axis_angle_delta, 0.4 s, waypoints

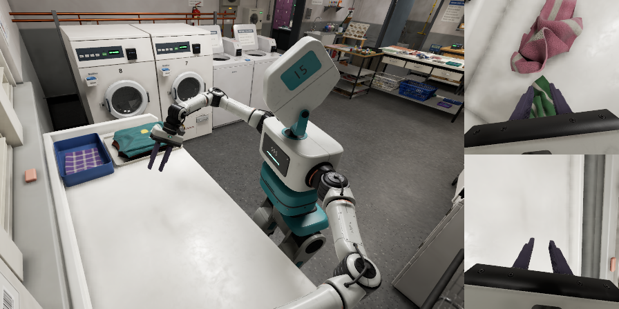R 602 -205 1061, 47 27 -84, 86 6 50, 39. L 528 555 944, 10 4 -99, -53 -84 -9, 42. Base. Camera 627 686 1731, -33 -76 -57, -93 36 6

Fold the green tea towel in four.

right position: 0.0 0.0 0.0
left position: 0.0 0.0 -1.4; rotation: 0.02 0.20 -0.98 16.8; gripper: 4.5
base: 0.0 0.0 0.0
